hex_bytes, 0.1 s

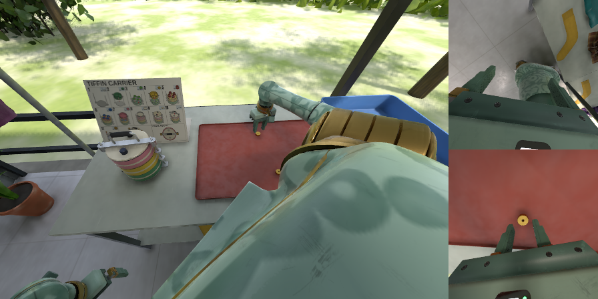R 178 534 561, 0 100 2, -93 1 -37, 38. L -357 616 -58, 0 100 0, 65 0 76, 110. Base. Head -50 52. Camera 1385, 0 78 62, 100 0 0

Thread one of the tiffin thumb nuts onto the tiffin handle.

800800800800800800A7A800800800800800800000800800800800800
